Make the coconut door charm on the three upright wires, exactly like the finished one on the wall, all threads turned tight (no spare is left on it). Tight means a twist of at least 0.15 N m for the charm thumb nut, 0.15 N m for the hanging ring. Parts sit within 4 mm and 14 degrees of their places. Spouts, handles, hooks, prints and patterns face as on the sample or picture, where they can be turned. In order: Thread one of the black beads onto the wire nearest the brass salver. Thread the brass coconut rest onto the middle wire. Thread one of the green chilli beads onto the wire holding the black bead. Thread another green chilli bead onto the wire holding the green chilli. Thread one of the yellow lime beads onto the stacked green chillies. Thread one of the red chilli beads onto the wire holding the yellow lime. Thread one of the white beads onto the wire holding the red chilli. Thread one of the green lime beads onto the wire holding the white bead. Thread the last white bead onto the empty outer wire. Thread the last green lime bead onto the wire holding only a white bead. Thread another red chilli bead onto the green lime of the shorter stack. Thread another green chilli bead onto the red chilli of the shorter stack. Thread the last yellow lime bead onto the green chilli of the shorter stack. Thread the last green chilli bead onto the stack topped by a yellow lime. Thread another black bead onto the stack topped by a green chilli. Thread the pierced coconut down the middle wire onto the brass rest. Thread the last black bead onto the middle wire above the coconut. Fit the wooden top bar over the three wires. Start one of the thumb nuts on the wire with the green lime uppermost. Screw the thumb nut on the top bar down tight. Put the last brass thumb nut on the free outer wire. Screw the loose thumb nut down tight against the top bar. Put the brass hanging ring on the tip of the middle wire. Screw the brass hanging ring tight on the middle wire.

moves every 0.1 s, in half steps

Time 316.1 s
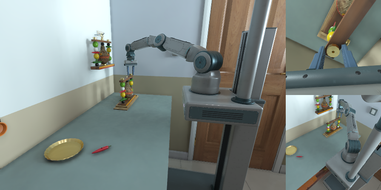C517 R474553591500600500414500449036e536485530

R500500500500386500500
R500498500500386500500
R499500498499386498500
R500500500499386498500
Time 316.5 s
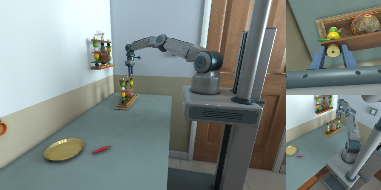C517 R474553591501600500471500404036e537486531

R500500500500386500500e509508510
R500500500500386500500
R502500499500386500500
R500500500500386500500
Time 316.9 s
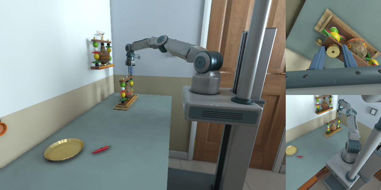C517 R474553591501600500552500415036e539488532

R500498500500386500500
R500500500500386500500
R500500500500386500500
R500500500500400500500
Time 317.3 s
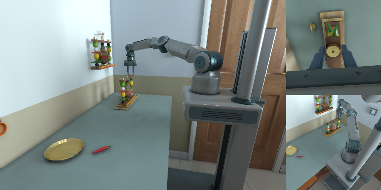C517 R474553591500600500600500492036e540488533

R500500500500442500500
hold
R500500500500498500500
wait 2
R500500500500500500464
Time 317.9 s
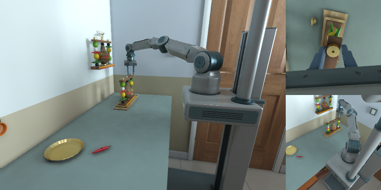C517 R474553591500600500600500508036e540488533

hold
hold
hold
R500500500500514500500
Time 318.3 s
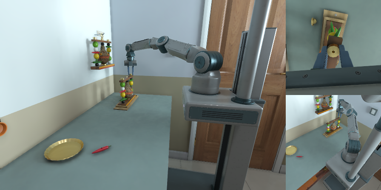C517 R474553591500600500600500509025e540489533

R500500500500556500500
R500500500500596500500e501498498
R500500500500612500500
R500500500500614500500
